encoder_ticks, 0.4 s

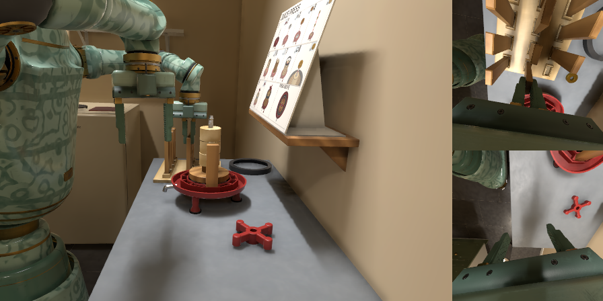R joints 124 53 -98 131 -117 116 -70, 394 -227 230, 3 -12 -99, 95 30 0, 76. L joints 108 41 -100 112 122 -99 7, 473 167 137, 0 0 -100, 100 -6 0, 11. Torso joints 244. Base. Camera 485 -851 362, 10 96 -24, 99 -10 4
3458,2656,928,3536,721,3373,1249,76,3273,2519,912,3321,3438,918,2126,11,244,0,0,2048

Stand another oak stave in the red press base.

3458,2657,928,3536,721,3372,1249,76,3323,2459,941,3241,3533,858,2054,0,244,0,0,2048
